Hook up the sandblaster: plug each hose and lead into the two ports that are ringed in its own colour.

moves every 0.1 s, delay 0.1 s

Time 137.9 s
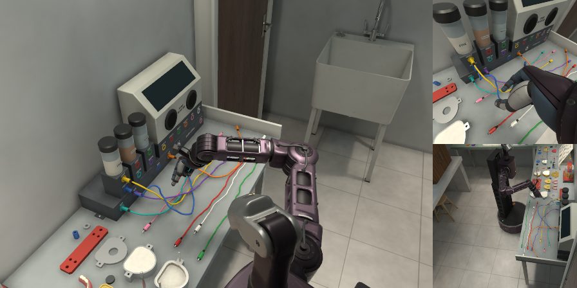C538 R469699457451582469486527595010t513523605i513555605m505536562r491534555l482533550e561666442

hold
R500500498
hold
B500499500
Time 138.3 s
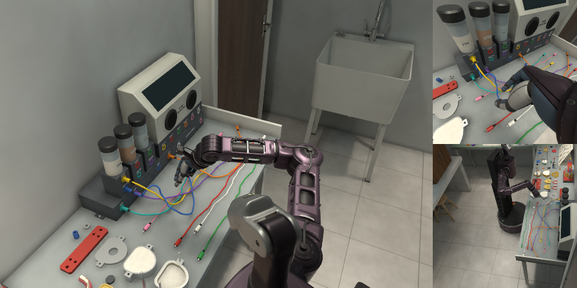C538 R471698456452582469482525595010t513523605i513555605m505536562r491534555l482533550e564666441

B501495501
B503487504
B505478507
B506469510
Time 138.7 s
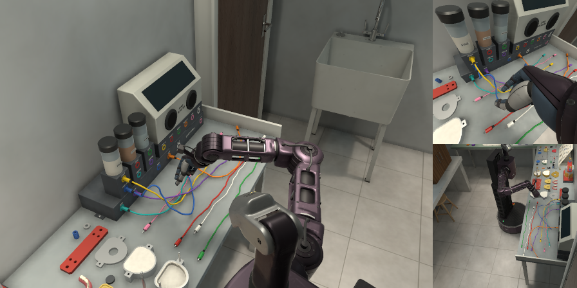C538 R472698458452582469481525595010t513523605i513555605m505536562r491534555l482533550e565666444

B508462512
B510455514
B511450515
B511446516
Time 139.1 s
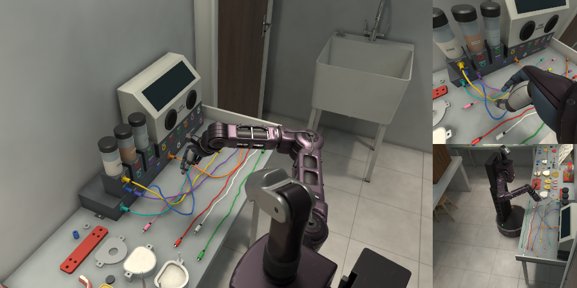C538 R475698472453582467478525594010t513523605i513555605m505536562r491534555l482533550e568666459

B512443517
B512444517
B513444517
B512446517
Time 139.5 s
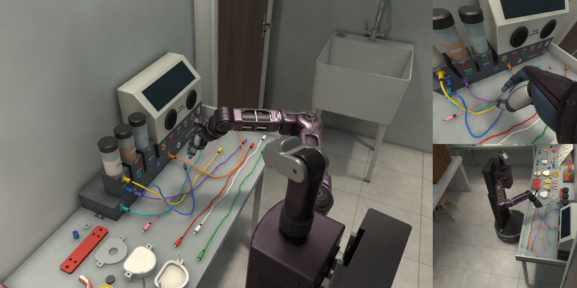C538 R480698492455582464473525593010t513523605i513555605m505536562r491534555l482533550e573666483

B511449516
B510454514
R500499498 B509460512
B507467510
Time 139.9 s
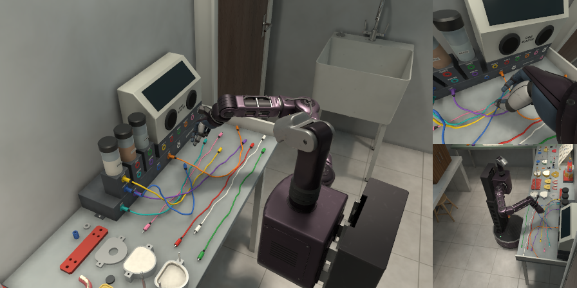C538 R482698509457582462469525591010t513523605i513555605m505536562r491534555l482533550e576666505

B505476507
B503485505
B501494502
hold
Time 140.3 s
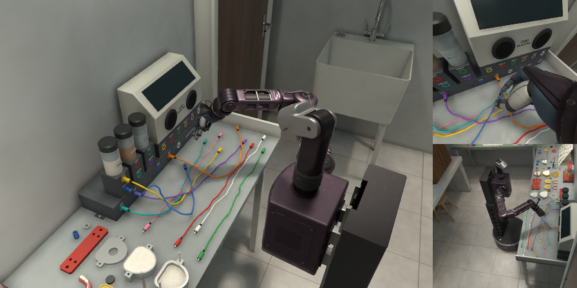C538 R483698516458582461467525591010t513523605i513555605m505536562r491534555l482533550e577666516

hold
hold
hold
hold
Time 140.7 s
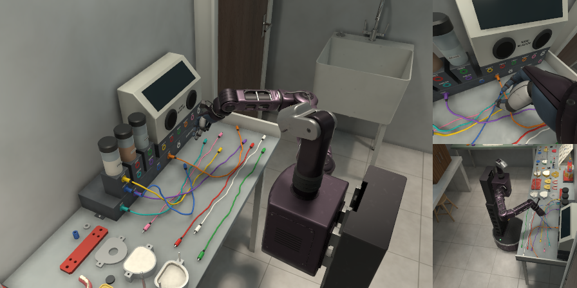C538 R483698516458582462467525591010t513523605i513555605m505536562r491534555l482533550e577666517

hold
hold
hold
R499501499501498500500
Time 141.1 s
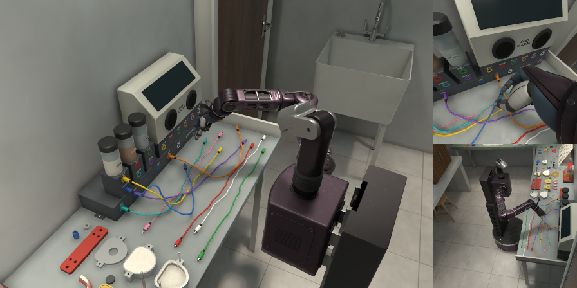C538 R483698516458582462467525591010t513523605i513555605m505536562r491534555l482533550e577666517

R498504499505494499500
R495509498510489497500e494508501
R491515496515483496500e489511501
R489521496520476495500e488515501
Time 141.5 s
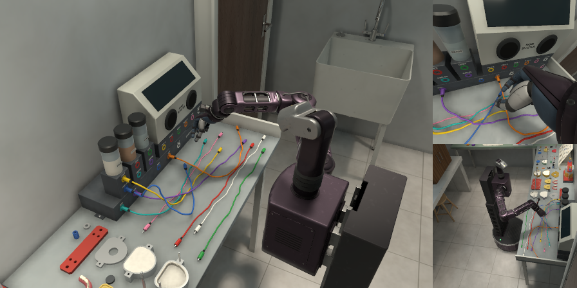C538 R482701516464587466457517588010t513523605i513555605m505536562r491534555l482533550e576667517

R488524495524471494500
R488528495527469493500
R487531495530467492500
R488533496531466492500e488534497
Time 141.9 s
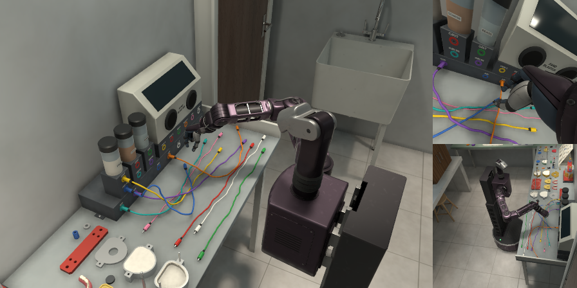C538 R477713515484598489423495564010t513523605i513555605m505536562r491534555l482533550e570673517

R490533497532466492500e491556493
R494533499531470492500e495550491
R495532499529472492500e497538491
R496527499527475492500e499531491
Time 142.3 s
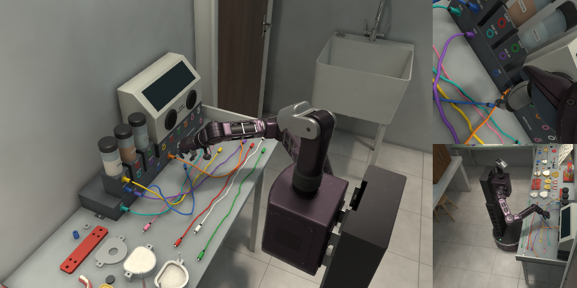C538 R474727516492595530402487515010t513523605i513555605m505536562r491534555l482533550e566690515

R499523499524480493500e502527491
R501519499520484494500e503523491
R501514499514489496500e503518493
R501508500509493497500e502510496
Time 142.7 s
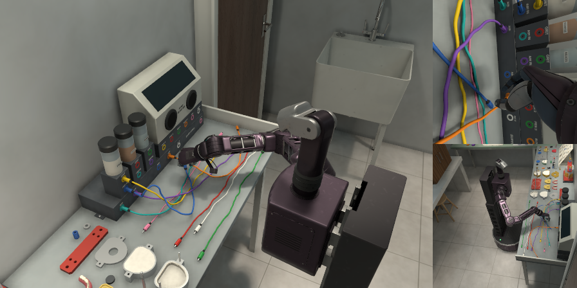C538 R473736517489582556401497485010t513523605i513555605m505536562r491534555l482533550e566702511

Re501505498
hold
hold
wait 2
R500500499
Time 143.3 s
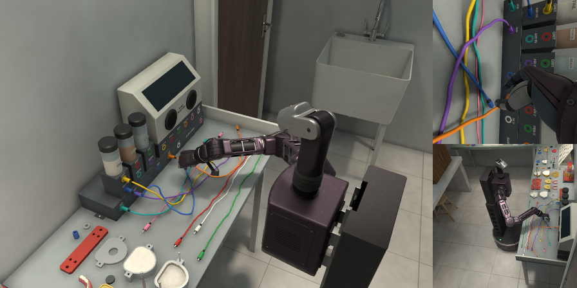C538 R473738517488579560402500480010t513523605i513555605m505536562r491534555l482533550e566705509

hold
R499500498
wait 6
R500503501
R500508503501500500500
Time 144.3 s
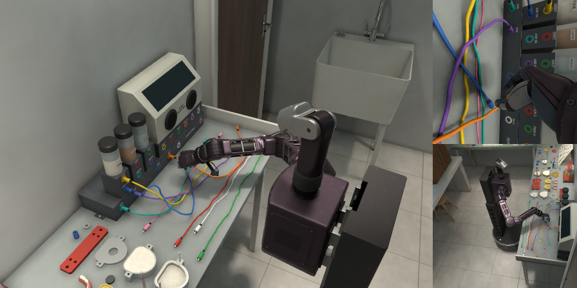C538 R473738517488579560402500480010t513523605i513555605m505536562r491534555l482533550e566705509

R499512505
R498514506501500501500
R497515509
R497515511501499500500
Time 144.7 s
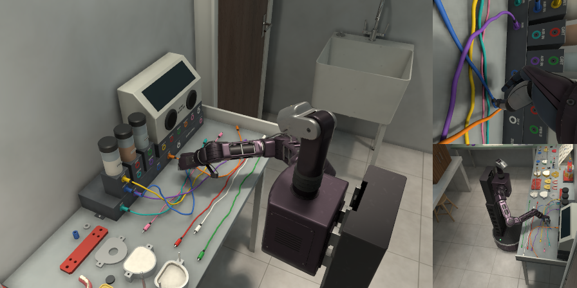C538 R472744520488578561402500480010t513523605i513555605m505536562r491534555l482533550e566707509

R497512513
R497508513
R497506512
R498505509
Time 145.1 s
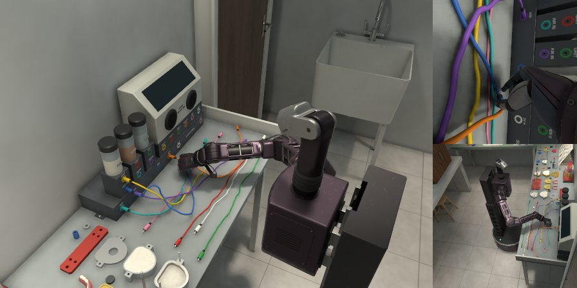C538 R471749526487578561402500480010t513523605i513555605m505536562r491534555l482533550e565708508

R499504506
R499504504
hold
Rt502500500
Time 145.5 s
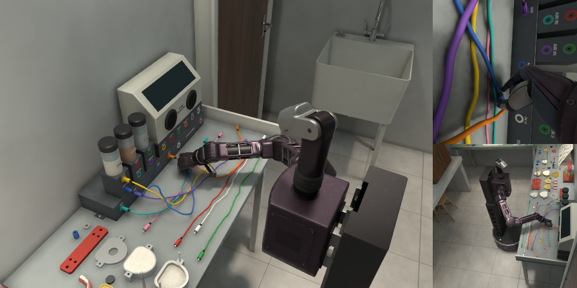C538 R470749528487578562402500480009t511524605i513555605m505536562r491534555l482533550e564708508

R500503501t503500500
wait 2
R499503501t504499500
R498503502
hold
R498504501
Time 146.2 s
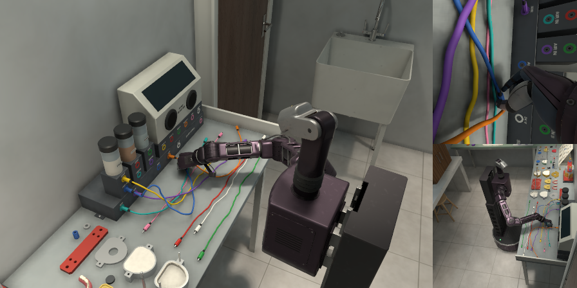C538 R470749529487578562402500480010t512523604i513555605m505536562r491534555l482533550e564708508

hold
Rt504501501
Rt503504500i500496500
Rt501504500
Rt501505500i500496500
